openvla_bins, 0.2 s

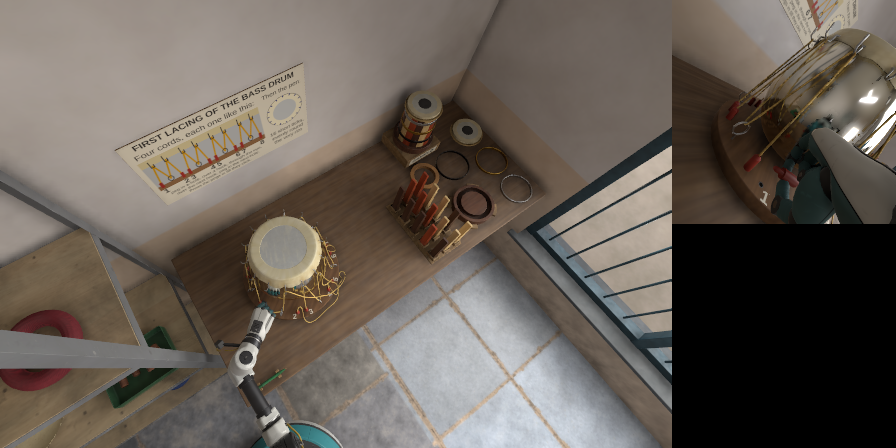R -264 329 1304, 15 -4 99, 21 -98 -7, 2, tips 18 34 106, 19 57 107, 7 45 63, -10 43 56, -22 41 51. Base. Camera 1405, 3 -38 -92

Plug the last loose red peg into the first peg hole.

128 128 128 128 128 128 0 128 128 128 128 128 128 128 128 128 128 128 128 128 128 128 128 128 128
